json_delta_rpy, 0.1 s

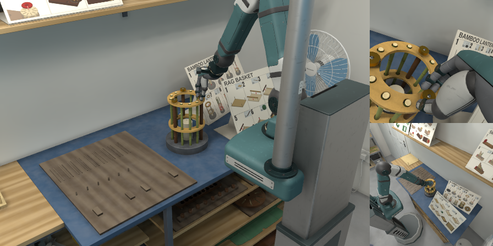R 524 -67 1096, 9 18 -98, 89 -45 0, 19, tips 16 29 124, 24 59 125, 7 66 124. Base. Camera -541 906 1764, 67 -56 -48, -65 -76 -2

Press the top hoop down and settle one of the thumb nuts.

{"arm": {"position": {"x": -0.4, "y": 0.0, "z": 0.9}, "grip": 0.34, "thumb": {"thumb_x": 0.1, "thumb_y": -4.9, "thumb_z": 0.8}, "index": {"index_x": 0.1, "index_y": 9.4, "index_z": 1.0}, "middle": {"middle_x": 0.0, "middle_y": 6.4, "middle_z": 1.1}}}
